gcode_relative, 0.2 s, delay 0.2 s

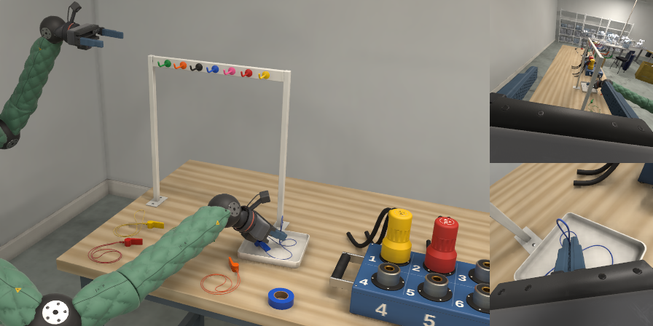R 1082 -226 40, 83 14 -54, 17 -98 0, 1. L 700 359 485, 80 -60 -7, -60 -80 -6, 110. Camera 552 -1543 836, 28 88 -38, 96 -30 2

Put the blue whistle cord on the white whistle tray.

T1 G91 G1 X0.2 Y0.0 Z-0.3 A0.0 B0.0 C0.0 S40.3
